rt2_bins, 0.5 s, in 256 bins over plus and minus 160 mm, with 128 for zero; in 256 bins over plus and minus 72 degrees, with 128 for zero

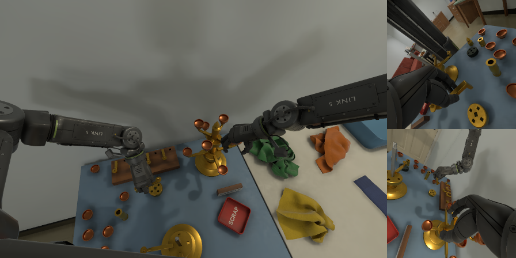R 434 -100 288, 0 0 -100, 14 99 0, 40, tips 13 13 104, 20 66 106, 5 66 105, -9 34 56, -18 33 50. L 342 204 147, 2 -5 -100, 91 41 0, 7, tips 12 -29 104, 19 -50 105, 6 -49 105, -9 -36 47, -18 -35 43. Base. Head 5 53. Camera 129 7 793, 60 5 -80, 9 -100 0

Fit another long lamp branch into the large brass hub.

0 128 128 128 128 128 128 129 128 128 128 128 128 128 128 128 128 128 128 128 128 128 128 109 106 134 127 127 164 255 128 128 128 128 128 128 128 128 128 128 128 128 128 128 128 128 128 128 128 128
